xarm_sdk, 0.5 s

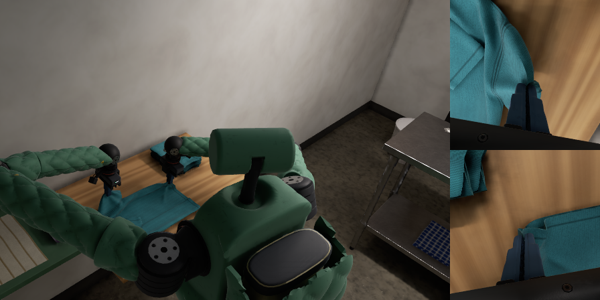R 735 -207 864, 6 1 -100, -98 -17 -6, 2. L 737 94 924, 7 1 -100, 98 17 7, 2. Camera -486 617 2153, 59 -55 -59, -60 -79 13
right.set_servo_cartesian([735.2, -206.7, 864.1, -176.5, 0.2, -80.0])
right.set_gripper_position(17)
left.set_servo_cartesian([737.3, 94.3, 923.7, 175.8, 0.1, 99.9])
left.set_gripper_position(15)

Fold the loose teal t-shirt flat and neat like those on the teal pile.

right.set_servo_cartesian([715.7, -209.8, 872.5, -169.5, 0.3, -80.0])
right.set_gripper_position(4)
left.set_servo_cartesian([682.2, 85.0, 949.6, 169.3, 0.0, 99.9])
left.set_gripper_position(0)
